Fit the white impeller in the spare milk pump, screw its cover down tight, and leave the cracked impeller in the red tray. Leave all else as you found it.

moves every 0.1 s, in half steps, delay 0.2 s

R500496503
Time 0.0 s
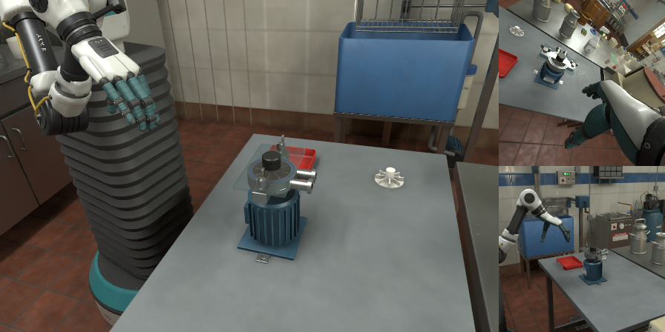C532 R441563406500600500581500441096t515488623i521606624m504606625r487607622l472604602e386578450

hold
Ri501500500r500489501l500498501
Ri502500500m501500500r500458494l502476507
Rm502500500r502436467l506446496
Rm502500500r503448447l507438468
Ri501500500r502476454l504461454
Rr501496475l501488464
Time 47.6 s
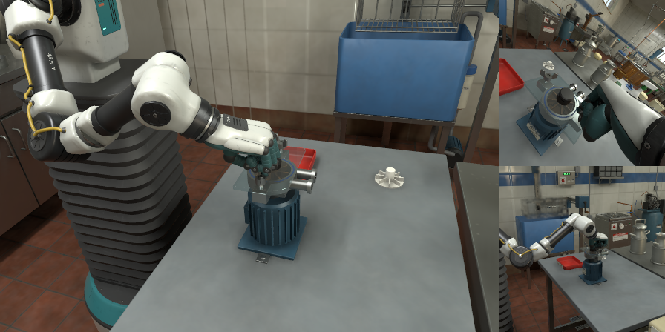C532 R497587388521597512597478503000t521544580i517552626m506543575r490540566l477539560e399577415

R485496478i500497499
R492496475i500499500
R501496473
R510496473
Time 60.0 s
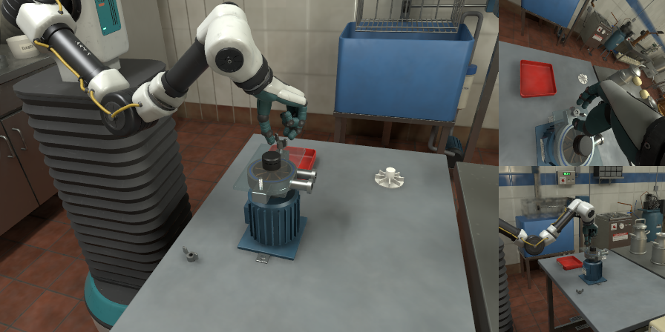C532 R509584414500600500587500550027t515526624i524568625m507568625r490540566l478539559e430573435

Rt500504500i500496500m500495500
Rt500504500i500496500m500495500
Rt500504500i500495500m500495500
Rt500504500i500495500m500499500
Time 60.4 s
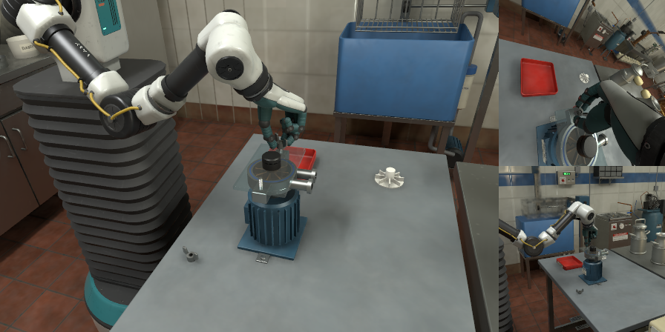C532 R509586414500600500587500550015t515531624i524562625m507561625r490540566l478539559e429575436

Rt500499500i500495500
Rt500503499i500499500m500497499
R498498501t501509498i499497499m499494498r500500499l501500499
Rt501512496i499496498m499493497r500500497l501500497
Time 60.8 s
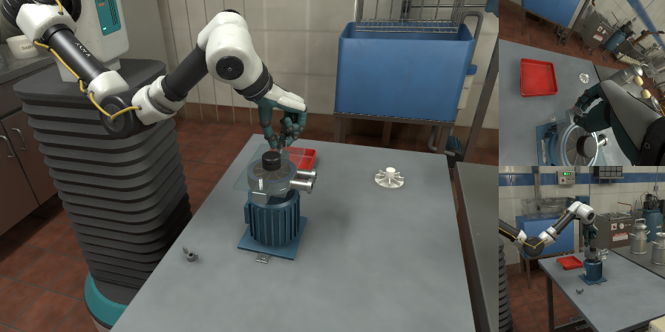C532 R509586415500600500587500549013t515532625i524558626m507560626r490540566l478539559e429575436

Rt501511497
Ri499495498r500500497
Rr500500497l500500498
Rt500510497l500500498
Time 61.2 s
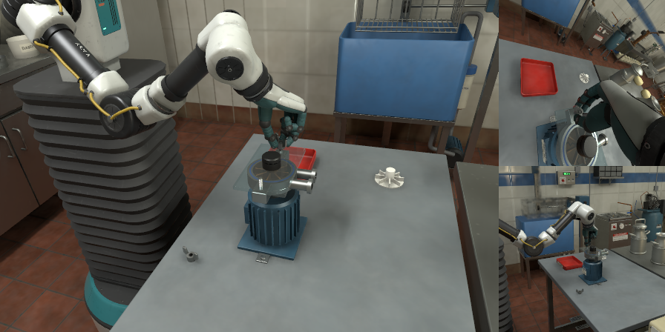C532 R509586414500600500587500550010t516534624i524558625m506559625r491540563l479539556e429575436

Rm500494498r500500497l500501498
hold
Rr500500497l500501498
hold
R498492501
R498482501t499510497r499501499l500501498
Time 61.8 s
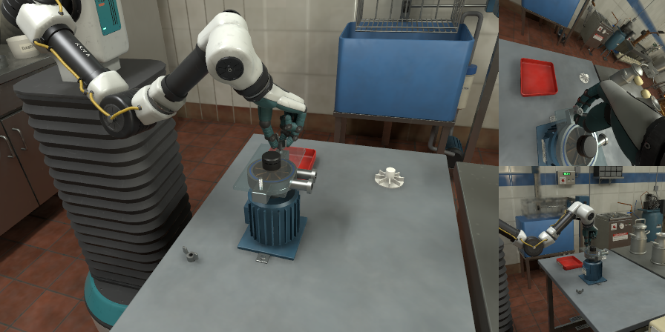C532 R509586414500600500587500549010t516534624i524558625m506559626r491540559l479541553e429575436

R498470501
R499460503r499501499
R482460509500498500500m500493497r500501499
R456466519500496500500
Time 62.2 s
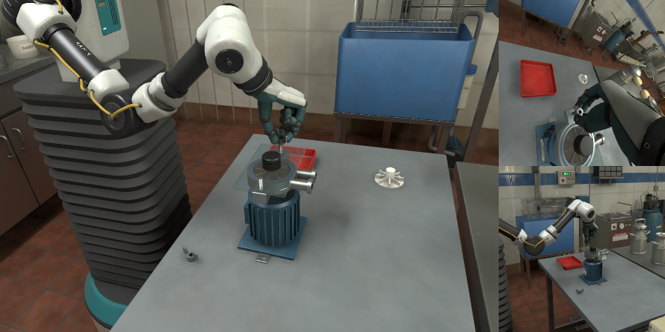C532 R509583414500600500587500549010t515534624i524558625m506560626r490541557l478541551e430574435

R430484529500494500500r500502499
R411502536500492500500
R408526535500490500500t500512497i499494498m499492497
R416550533501490502500t500513496m499491496
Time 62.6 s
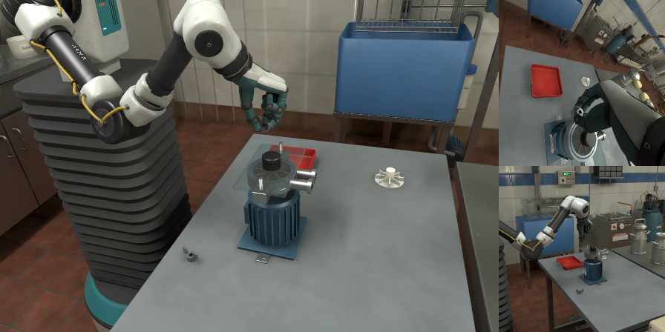C532 R498578418500600500585500552010t515534624i524558625m507560626r490542556l478542551e425576432

R433572527501490502500t501514495
R450586521501488502500i499494498
R466594516500488500500
R478600510500490500500t500511497i499495499m500492497
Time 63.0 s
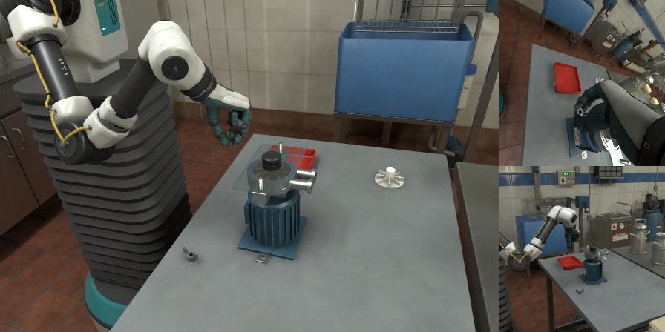C532 R481590424500600499581500558009t515534624i524557625m506559626r490543556l478542551e404586428

R487600506500490500500t500509498i499497499m500493497
R492602506500490500500
R495592503500494500500t500511497
R497576504500496500500t500513496i499496498
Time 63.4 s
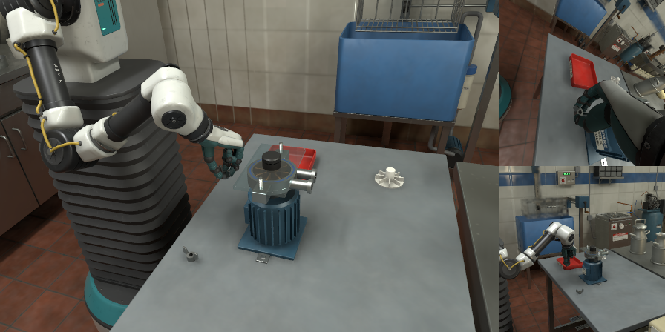C532 R477613426500600500576500565009t515534624i524557625m506559626r490543556l478542551e393593433

R499556503t500514495i499495498m500492496
R499538503m500491496
R498524501t500510497i499497499m500493497
R499510503
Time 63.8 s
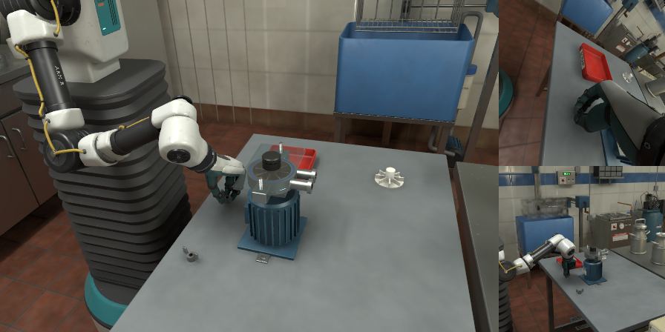C532 R477629426500600500574500567009t515534624i524557625m506559626r490543556l478542551e391597439

R499500503t500505499i499498500m500496499
Rt500501500i501500500m500500501
R499496503t500498500i500502500m500502500
Rt500497500i500504500m500504500
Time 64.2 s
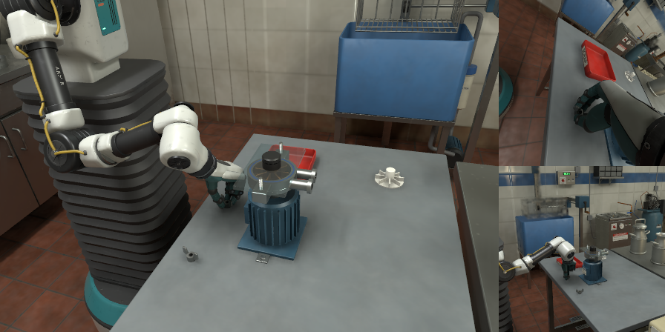C532 R477631426500600500574500567010t515533624i524557625m506560626r490543556l478542551e390597440

Rt500492500i500510500m500510499r500499502l500499501
Rt500492500i500510500m500509499r500497503l501497503
Rt500495500i500507500m500505499r500498506l500498505
Rr500499504
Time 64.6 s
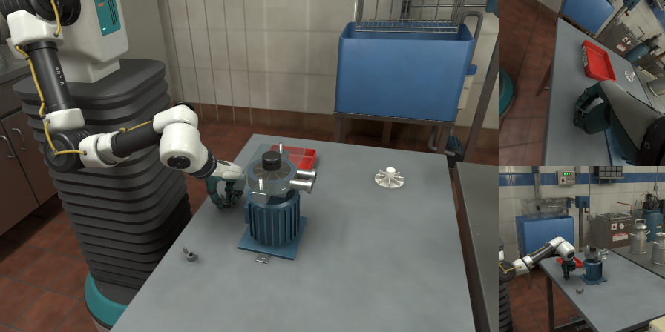C532 R477631426500600500574500567022t515528625i524564625m506566626r490542557l478541551e390597440

Rm500499500r500500503l500500502
R501496502r500500502l501500502
Rr500500502
Rr500500502
Rr500500502l500500502
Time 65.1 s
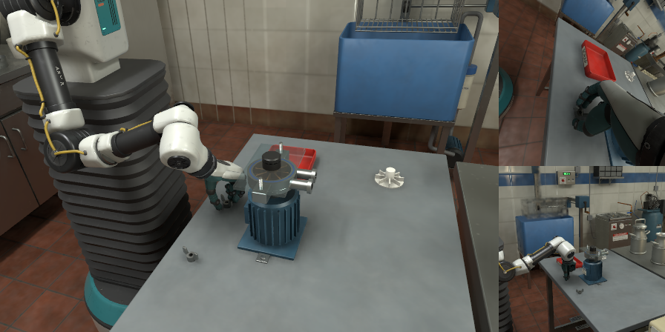C532 R477631426500600500574500567029t515525625i524568625m506569625r490540562l478539556e390597440

Rr500500502
R499490503r500500502l500500502
R499462503
R501430502499502498500t500495500i500506500m500506500
R500416500495510489500t500491500i500510500m500510500
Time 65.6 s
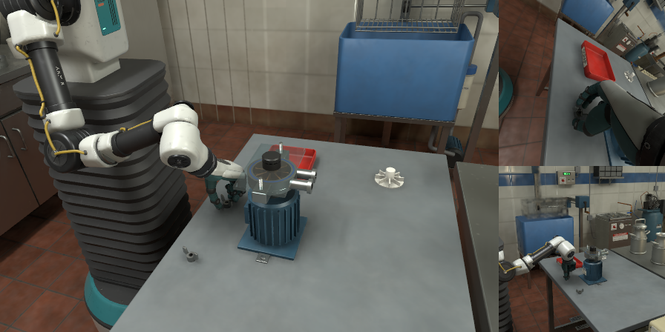C532 R477630426500600500574500567029t515525625i524568625m506569625r490540565l478539559e390597440

R500414500491522480500
R501414497488532470500
R506410493489538463500
R514408487494544463500
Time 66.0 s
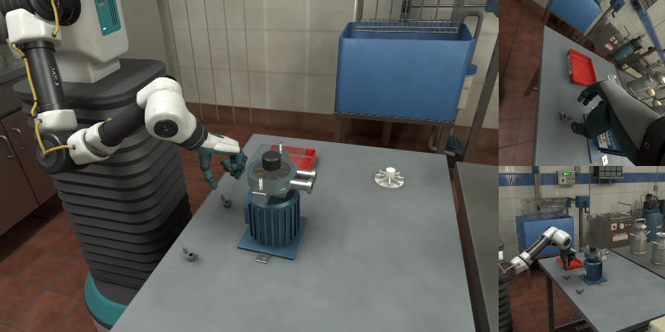C532 R478612425510599494581495558046t515517625i524578625m506578625r490540566l478539559e387596435

R523410478498548468500
R534414469508552479500
R544420457516554492500
R553432448521550508500
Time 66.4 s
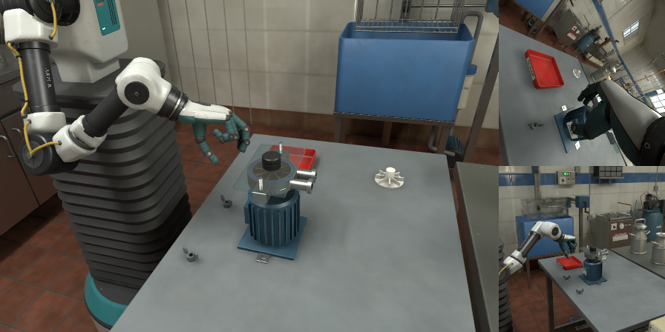C532 R482593421530594484592475529047t515516625i524578625m506579625r490540566l478539559e380596435

R559444443524548522500
R564456439523544531500
R565468441522538532500
R550484452516528524500
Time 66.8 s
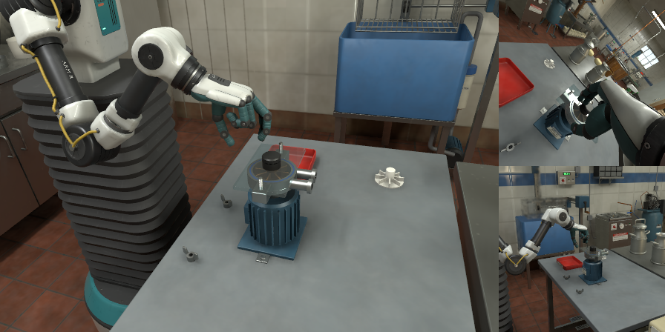C532 R493580409517598491598482488047t515516625i524578625m506579625r490540566l478539559e404592437

R534496469507516514500
R516502483502508508500
R506500495
hold
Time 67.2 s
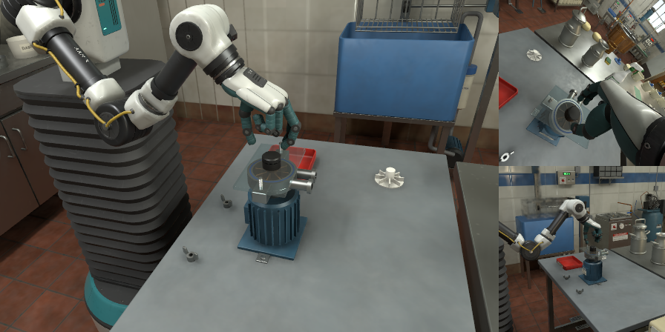C532 R502577399501600500595499470047t515516625i524578625m506579625r490540566l478539559e425580437

hold
R499496503500500500500
hold
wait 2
R499518503
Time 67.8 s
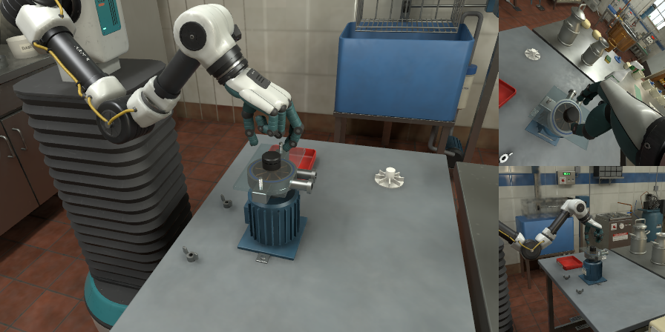C532 R503578399500600500595500469047t515516625i524578625m506579625r490540566l478539559e426578437

R499536503
R499540503
R498532501t500507500i500495500m500495500
R499520503
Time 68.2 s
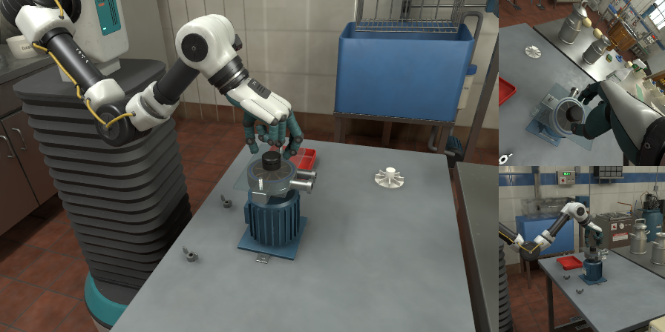C532 R503583399500600500595500469047t515516625i524578625m506579625r490540566l478539559e425580438

R499508503m500495500
Rt500505500i500496500m500495500
Rt500505500i500496500m500495500
Rt501500500i500496500m500495500
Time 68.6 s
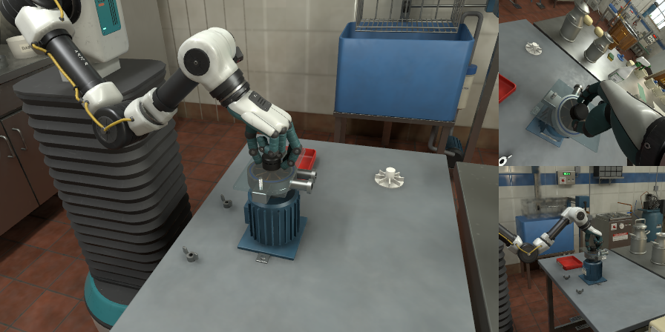C532 R503588399500600500595500469036t515522625i524574625m506573625r490540566l478539559e422582438

Rt500498500i500496500m500495500
Rt501505499i499499500m500498499
Rt501517496i499496499m500495498r500500498l501500498
Rt502527492i499492498m499492497r500500497
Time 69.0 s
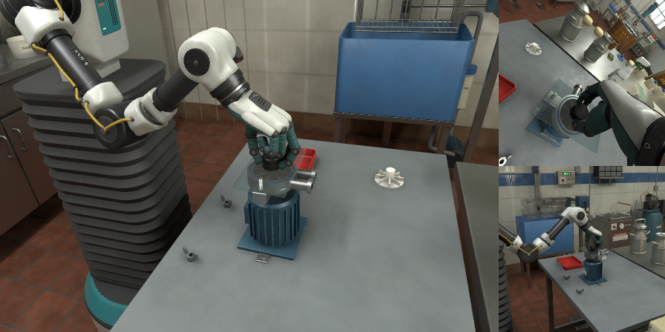C532 R503588399500600500595500469032t515522625i524569625m506568626r490540566l478539559e422582438

Rt502528491i499489497m499489496l501500497
R499494503i499488497m499488496r500500497l501500497
R499488503t503525492r500500497
R499480503i498488497l500500498
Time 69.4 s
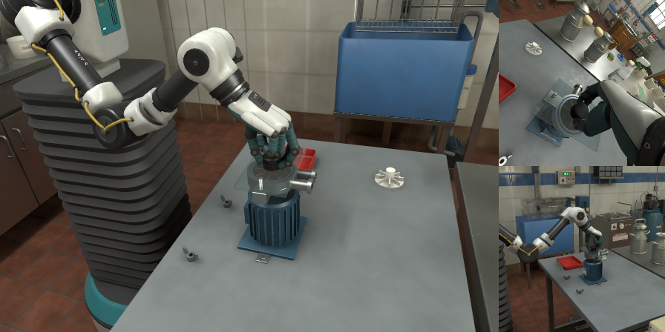C532 R503588399500600500595500469028t514526624i524570625m506569625r490540563l479539557e422583438

R499470503r500500497l500500498
R499464503
R499460503r500501497l500501498
R499460503
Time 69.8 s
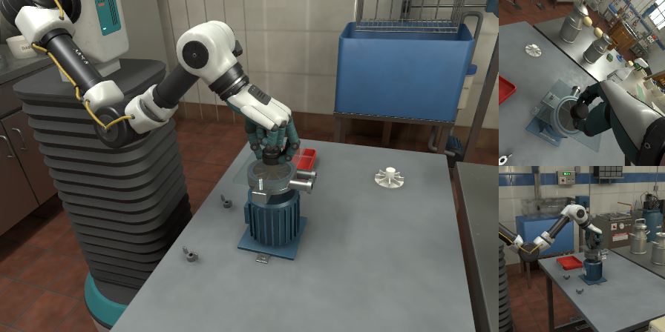C532 R503584399500600500595500469028t514526624i524570625m506569625r490540560l479539554e423581438

R499470503
R499480503r499501498l500501499
hold
hold
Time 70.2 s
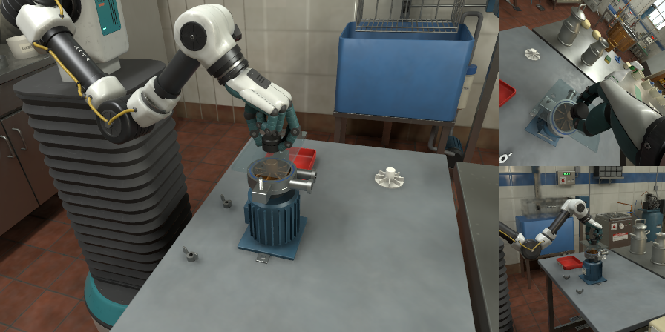C532 R503577399500600500595500469028t514526624i523570625m506569625r490541558l479540553e426578437

Rr500501499l500501499
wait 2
R494468496
R485442483
R469436457
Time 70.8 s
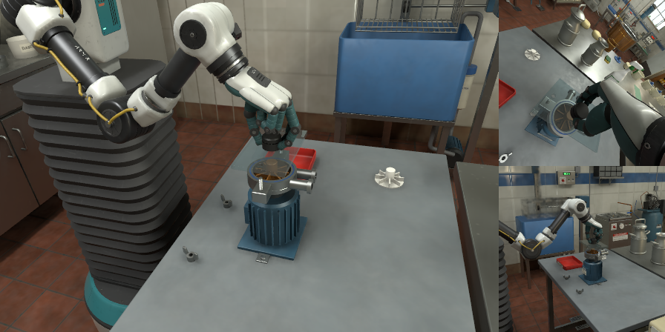C532 R503577399500600500595500469028t514526624i523570625m506569625r490542556l478542551e427578437

R452450432
R442474415
R438498412
R442524415
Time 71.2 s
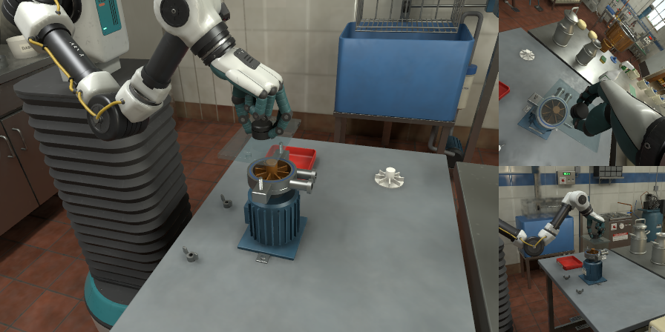C532 R496566387500600500595500469028t515526624i523570625m506569625r490542556l478542551e420570421

R447542421
R453564434
R460578444
R469588457
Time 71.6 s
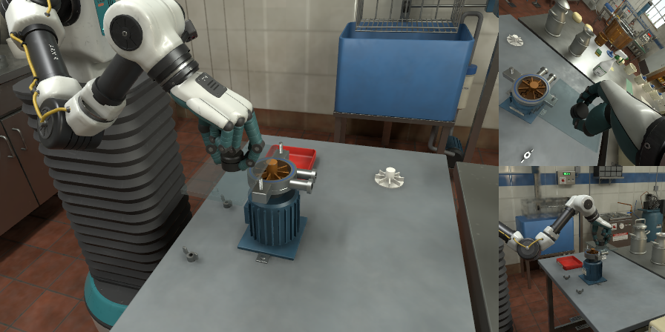C532 R485571370500600500595500469028t515526624i523570625m505569625r490542556l478542551e406569411

R475596465
R482602475
R486602484
R489604492t501525492r500501500
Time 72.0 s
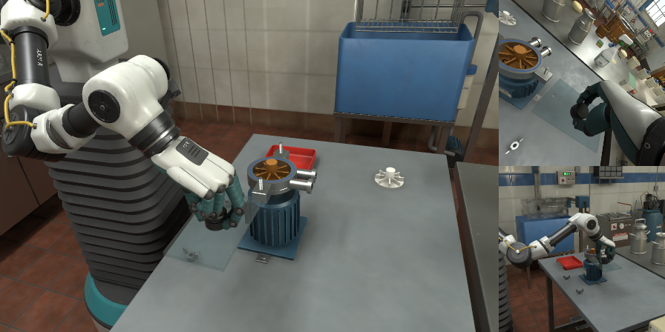C532 R478591360500600501595500469028t515526624i523570625m505569625r490542556l478542551e393571408

R493604494
R496588497
R498570501
R497550504
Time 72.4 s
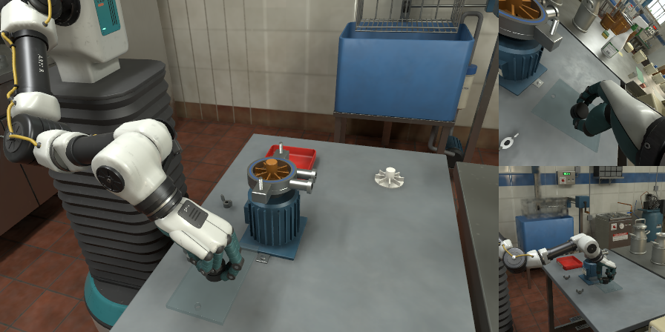C532 R476615356500600500595500469028t514526624i523570625m505569625r490543556l478542551e391577413

R497532504
R499516503
R499504503t502519495i499491498m500491497
Rt501506499i500497499m500497499
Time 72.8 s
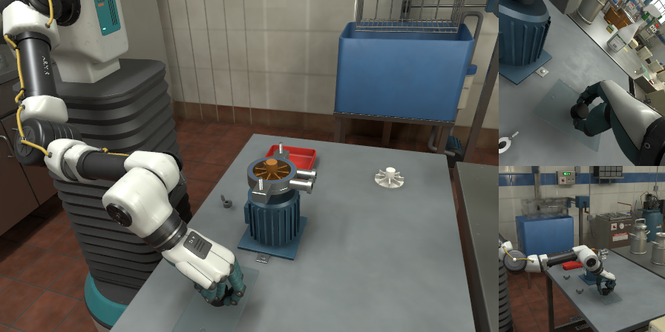C532 R475628356500600500595500469028t513527624i523570625m505569625r490543556l478542551e393580416

Rt500499500i500501500m500501500
R499494503t500497500i500503500m500503500
Rt500496500i500505500m500505500
Rt501489500i500510500m500510500r500498503l501498504
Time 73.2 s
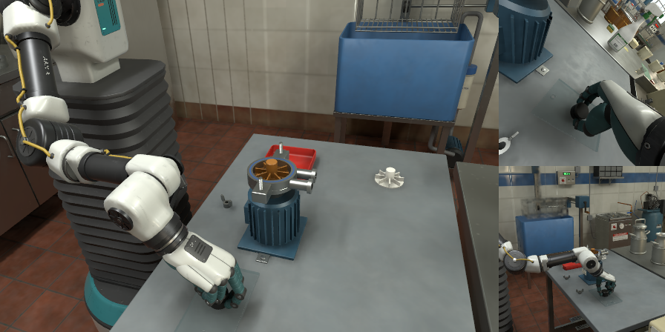C532 R476629356500600500595500469030t514525624i524570625m506570625r490543556l478542551e393581416

Rt501491500i500506500m500507500r500499503l500499503
Rt501494500m501504500r500498507l501498506
R499492503t501499500r500500504l500499503
R499462503r500499503l500500503
